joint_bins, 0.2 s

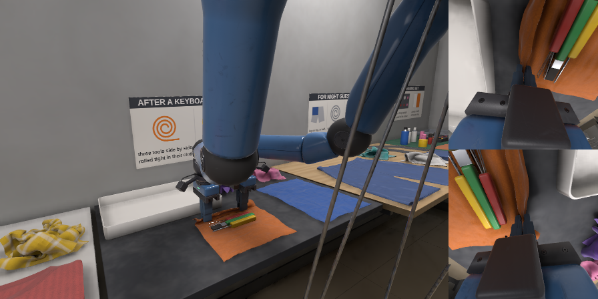R joints -19 16 71 -1 -84 -71, 525 -69 21, 6 0 -100, 100 -1 6, 6. L joints -18 17 71 -1 -84 -72, 528 73 21, 7 0 -100, -100 0 -7, 7. Torso joints 767. Base. Camera -127 381 388, 84 -50 -20, -51 -86 -4

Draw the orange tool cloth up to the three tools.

125 116 149 123 131 131 14 125 116 150 123 131 131 15 128 128 128 128
